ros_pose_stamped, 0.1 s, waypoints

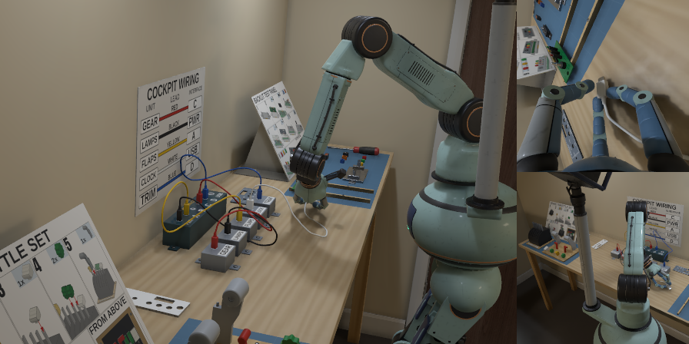R 379 43 30, 3 -77 -64, -3 64 -77, 22, tips 0 -23 146, 6 11 144, -20 2 148. Base. Camera 82 1815 636, 24 -93 -29, -96 -28 7
pose: {position: {x: 0.3789, y: 0.0435, z: 0.0304}, orientation: {x: -0.021, y: 0.906, z: -0.423, w: 0.006}}
gripper: {position: 0.0216}
thumb: {thumb_x: 0.0000, thumb_y: -0.0228, thumb_z: 0.1463}
index: {index_x: 0.0065, index_y: 0.0113, index_z: 0.1435}
middle: {middle_x: -0.0205, middle_y: 0.0021, middle_z: 0.1475}
base: {forward: 0.0000, left: 0.0000, turn_left: 0.000}

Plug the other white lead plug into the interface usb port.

pose: {position: {x: 0.3791, y: 0.0437, z: 0.0337}, orientation: {x: -0.021, y: 0.906, z: -0.423, w: 0.006}}
gripper: {position: 0.0058}
thumb: {thumb_x: 0.0000, thumb_y: -0.0220, thumb_z: 0.1464}
index: {index_x: -0.0074, index_y: 0.0063, index_z: 0.1353}
middle: {middle_x: -0.0041, middle_y: 0.0027, middle_z: 0.1416}
base: {forward: 0.0000, left: -0.0004, turn_left: 0.000}
